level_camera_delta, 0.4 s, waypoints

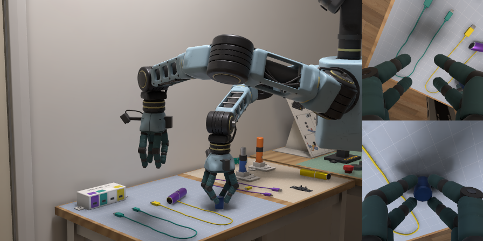R 116 501 1574, 1 100 0, 94 -1 34, 12, tips 18 -14 131, 19 15 131, -19 15 132, -19 -16 131. L -69 366 1460, 0 100 0, 23 0 97, 29, tips 19 22 131, 19 -23 131, -19 -23 131, -19 23 131. Base. Camera 536, 0 17 99, 100 -1 0

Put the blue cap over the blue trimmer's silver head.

R501503500499500500488t500509500i500492500m500491500r500508500 L500500500500500500501i500500500m500500500r500500500 B500500500
